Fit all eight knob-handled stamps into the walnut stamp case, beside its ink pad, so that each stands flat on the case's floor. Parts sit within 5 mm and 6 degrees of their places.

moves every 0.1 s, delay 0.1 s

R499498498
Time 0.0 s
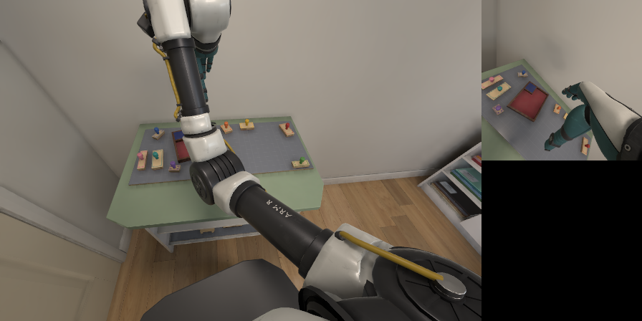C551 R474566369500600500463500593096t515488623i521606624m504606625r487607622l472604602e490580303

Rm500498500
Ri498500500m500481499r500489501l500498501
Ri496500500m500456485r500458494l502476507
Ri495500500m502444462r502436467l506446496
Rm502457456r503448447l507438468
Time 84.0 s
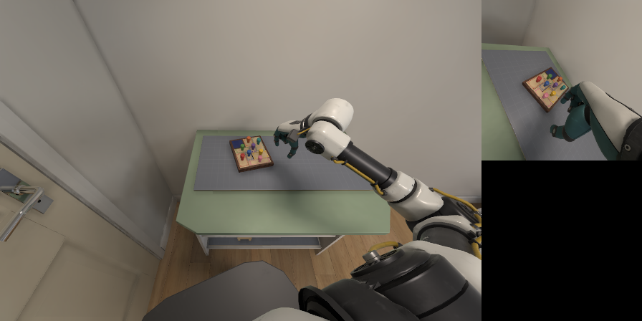C550 R541613358500600502448499585033t515514625i515580625m506543574r490541566l478539559e606589280

hold
hold
hold
hold
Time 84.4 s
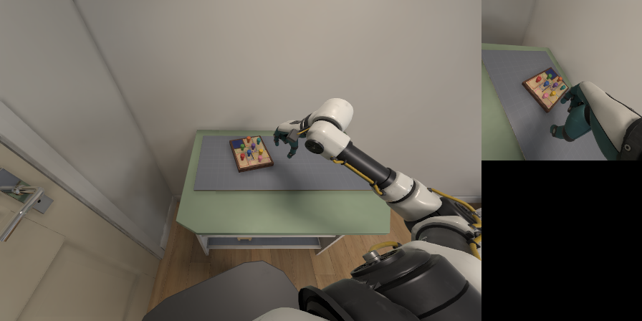C550 R541613358500600502448499585033t515514625i515580625m506543574r490541566l478539559e606589280

hold
hold
hold
hold
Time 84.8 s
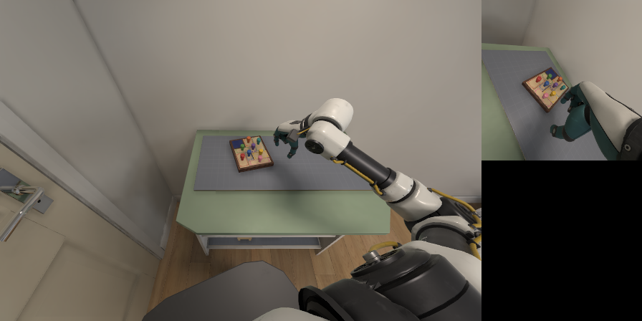C550 R541613358500600502448499585033t515514625i515580625m506543574r490541566l478539559e606589280

done
